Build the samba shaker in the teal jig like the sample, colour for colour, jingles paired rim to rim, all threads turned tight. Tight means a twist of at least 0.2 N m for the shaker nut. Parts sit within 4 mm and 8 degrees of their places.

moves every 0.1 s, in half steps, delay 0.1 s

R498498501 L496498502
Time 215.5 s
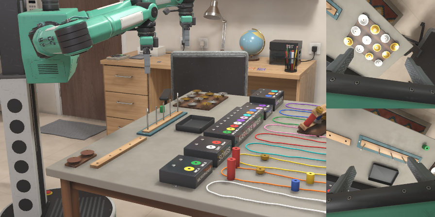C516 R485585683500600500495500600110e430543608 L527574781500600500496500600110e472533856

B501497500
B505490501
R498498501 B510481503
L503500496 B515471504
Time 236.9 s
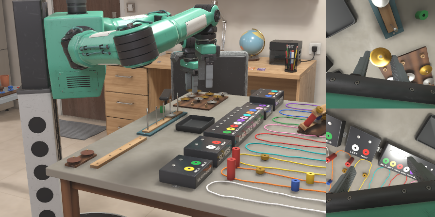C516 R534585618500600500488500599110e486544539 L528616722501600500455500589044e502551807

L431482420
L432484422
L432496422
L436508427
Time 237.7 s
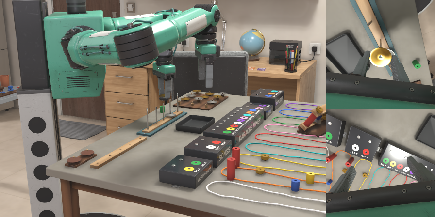C516 R534584618500600500488500599110e486544539 L501615693501600500455500589044e515550783

hold
hold
hold
hold
L504512498
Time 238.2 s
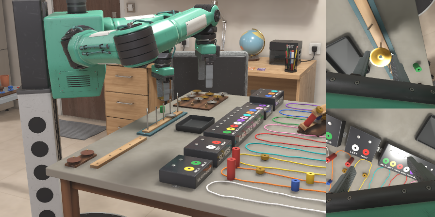C516 R534585618500600500488500599110e486544539 L500616693500600500455501589044e515551782

L504520498
L502522499
L501520497
L501528497
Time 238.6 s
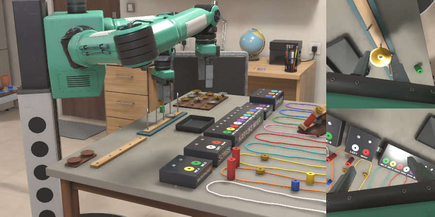C516 R534584618500600500488500599110e486544539 L500619693500600500455501589044e516553782

L504540498
L504554498
L502562499
L501560497
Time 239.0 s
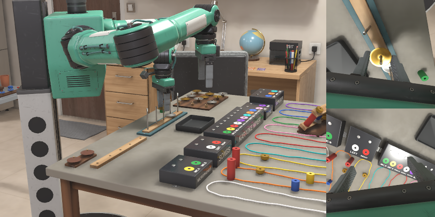C516 R534584618500600500488500599110e486544539 L500629693500600500454500589044e516558782

L501552497e497518503
L503534497
L502518499500500500510
L502508499500500500509
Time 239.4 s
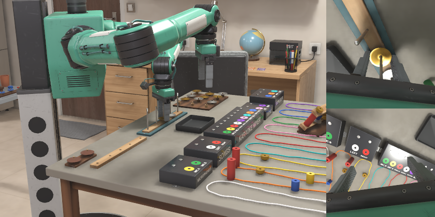C516 R534584618500600500488500599110e486544539 L500638693500600500454500589045e516564780

hold
hold
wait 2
L504470498
L504436498
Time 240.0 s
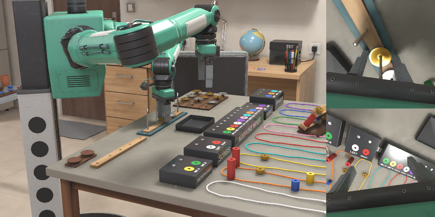C516 R534585618500600500488500599110e486544539 L500637693500600500454500589053e516564781

L504416500
L505410507501500502503
L514424533501502502500
L523446562500504500500e460450583
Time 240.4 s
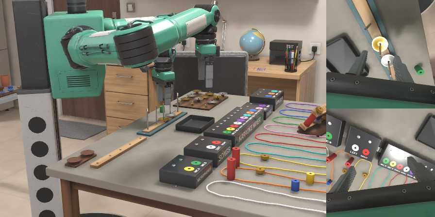C516 R534585618500600500488500599110e486544539 L501618694500600500455500589056e515554783

L528474584500506500500
L531494593501508502500
L533504597501508502500
L532504595500506500500
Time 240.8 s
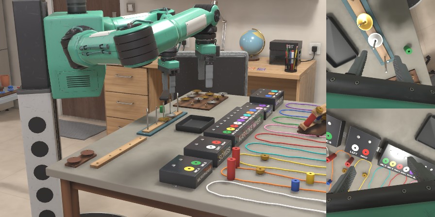C516 R534584618500600500488500599110e486544539 L507613713500600499459501591056e506549801

L532504595502506499500
L532502595503506501500
L532502595501506502500e412492581
L534504594500508500500
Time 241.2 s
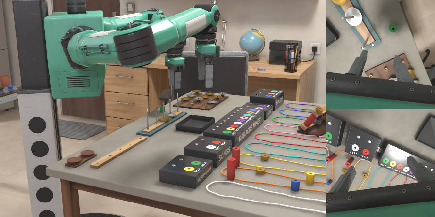C516 R534584618500600500488500599110e486544539 L513613735500600499463500593056e492550819

L535504596502508499500
L533506597502506499500
L531518591500506500500
L529534587e425510544
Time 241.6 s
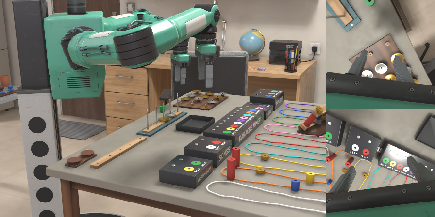C516 R534584618500600500488500599110e486544539 L520614756500600499469501595056e477551832

L526556574503502501500e439514536
L522572558e454522525
L514570540e463520520
L511550526
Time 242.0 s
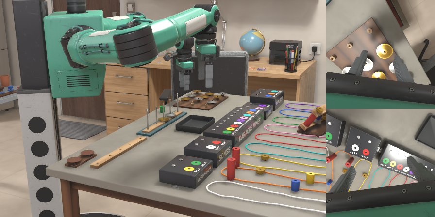C516 R534585618500600500488500599110e486544539 L525626771499600500470500595056e468555837

L508526514
hold
hold
hold
hold
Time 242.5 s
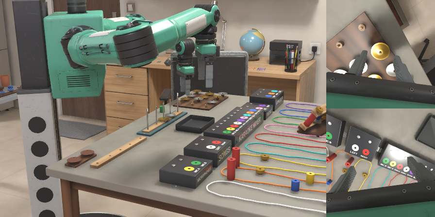C516 R534584618500600500488500599110e486544539 L526631774500600500470500595056e467557838

L504518498
L504532498
L502534499
L502530499
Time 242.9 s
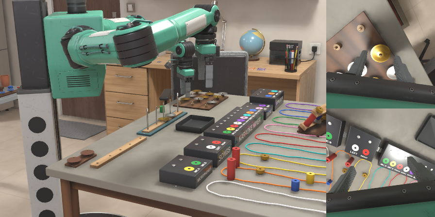C516 R534584618500600500488500599110e486544539 L526635774500600500470500595056e467559838

L502522499
L504512498
hold
L501504497
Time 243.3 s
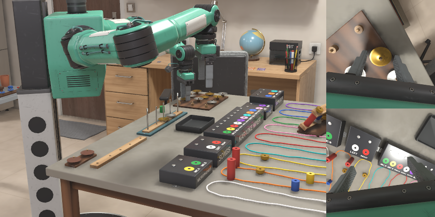C516 R534584618500600500488500599110e486544539 L526638774500600500470500595056e468560837

L501504497500500500479
hold
hold
hold
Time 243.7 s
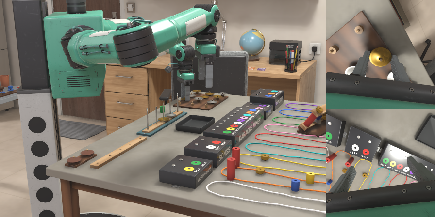C516 R534584618500600500488500599110e486544539 L526638774500600500470500595045e468560837

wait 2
L502472499
L501442493
L492440464500498500500
L481454432500496500500e509476496
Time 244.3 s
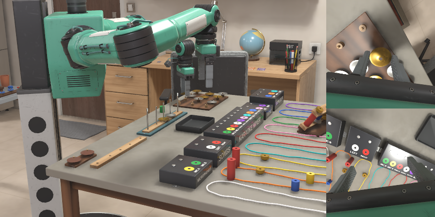C516 R534584618500600500488500599110e486544539 L526630772500600500470500595045e467558838

L478464414500496500500e523478486
L475470407501494502500e532484483
L474472405501494502500e537488479
L475470407498494501500e540482471
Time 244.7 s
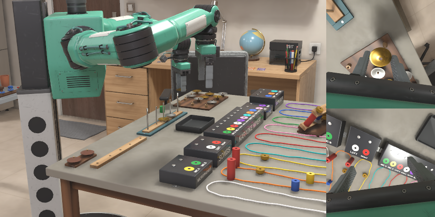C516 R534585618500600500488500599110e486544539 L520622754500600500466500594045e476555833

L473472407498494501500e540480471
L473474407500494500500e547480461
L474474405500494500500e549484456
L474472405498494501500e548476448
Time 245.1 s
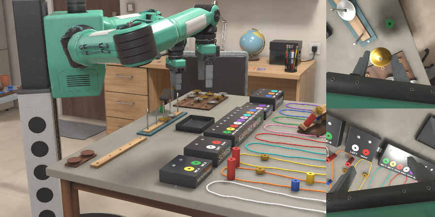C516 R534584618500600500488500599110e486544539 L513615734500600500462500592045e489551822

L473472407498494501500e546478444
L475470407500494500500e548474437
L475476407500494500500
L475486407500494500500
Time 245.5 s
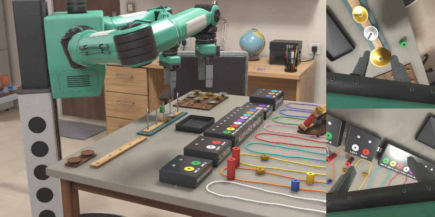C516 R534585618500600500488500599110e486544539 L507609714500600500457500591045e503547806

L475510411498494501500
L478538420
L486550443
L493546466
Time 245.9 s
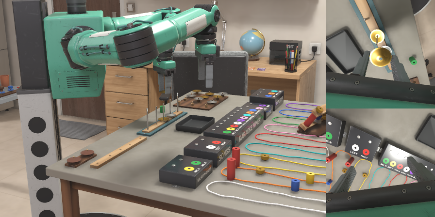C516 R534585618500600500488500599110e486544539 L501612696500600500455500589045e513548787

L498528486500500500500
hold
L501502497
hold
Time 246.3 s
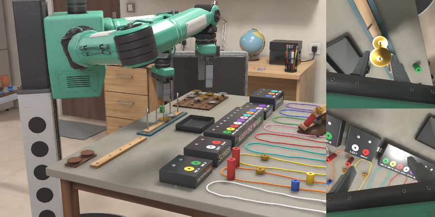C516 R534584618500600500488500599110e486544539 L500617693500600500454500589045e515552782

L503504497
L504514498
L504522498
L502522499e496496512
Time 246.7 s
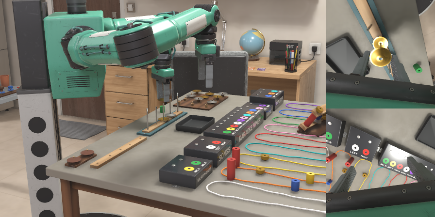C516 R534584618500600500488500599110e486544539 L500618693500600500455500589045e515552782

L501518497
L501516497
L504522498
L504536498
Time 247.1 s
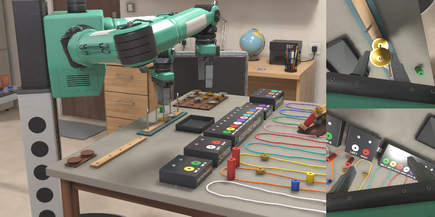C516 R534585618500600500488500599110e486543539 L500622693500600500455500589045e516553782

L504552498
L501564497
L501566497
L501546497
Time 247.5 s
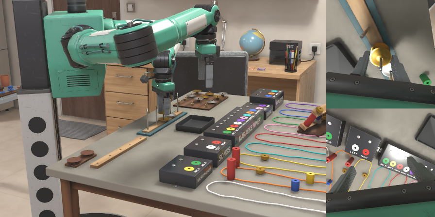C516 R534584618500600500488500599110e486543539 L500633693500600500455500589045e516560781

L502522499500500500510
L502508499500500500508
hold
hold
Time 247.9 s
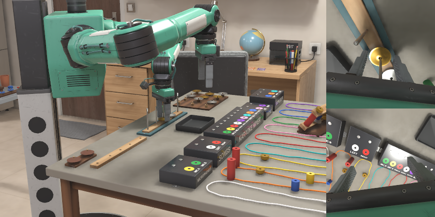C516 R534584618500600500488500599110e486543539 L500637693500600500454500589053e516564781

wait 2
L504468498
L504432498e498444516
L504410498
L506404504500500500503
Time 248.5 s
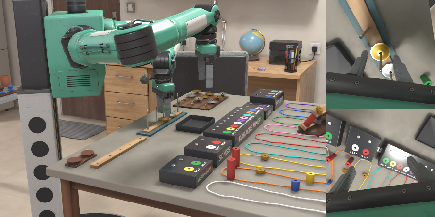C516 R534585618500600500488500599110e486544539 L500627693500600500454501589053e516555782

L521422530500502500500
L536454561501504502500
L548488580501506502500
L553514587500506500500
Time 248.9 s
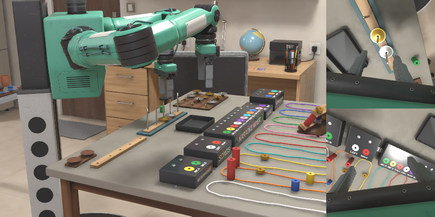C516 R534584618500600500488500599110e486544539 L504613700500600500456501590056e512549790

L553526588500506500500e440502596
L554526590501506502500
L554524590502506499500
L552526591502508499500
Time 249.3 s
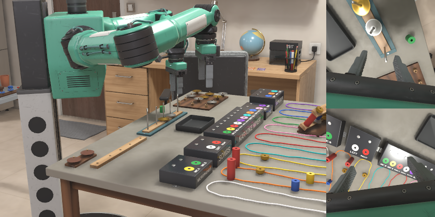C516 R534584618500600500488500599110e486544539 L515616719500600499460501592056e501551808

L552526591500508500500
L552526591500506500500
L553526588502506499500e440500555
L553526588502506499500
